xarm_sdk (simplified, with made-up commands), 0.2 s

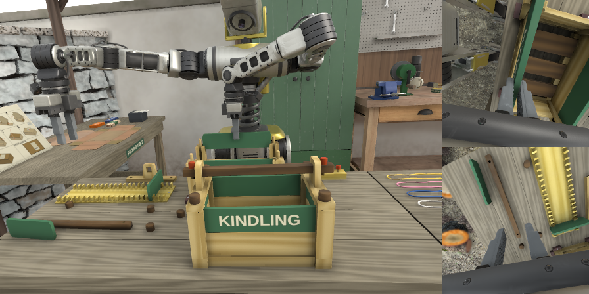R 471 -490 257, 0 0 -100, -99 14 0, 33. L 206 -46 172, 0 0 -100, 100 0 0, 8. Base. Camera 1173 2 433, -95 -10 -30, -9 99 -7
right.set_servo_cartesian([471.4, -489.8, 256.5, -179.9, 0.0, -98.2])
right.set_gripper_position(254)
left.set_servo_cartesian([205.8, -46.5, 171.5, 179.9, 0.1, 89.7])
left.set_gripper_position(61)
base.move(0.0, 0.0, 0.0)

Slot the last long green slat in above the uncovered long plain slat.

right.set_servo_cartesian([471.5, -489.8, 256.4, -179.9, 0.0, -98.2])
left.set_servo_cartesian([206.2, -46.5, 147.0, 179.8, 0.1, 89.8])
left.set_gripper_position(0)
base.move(-0.2, 0.0, 0.0)
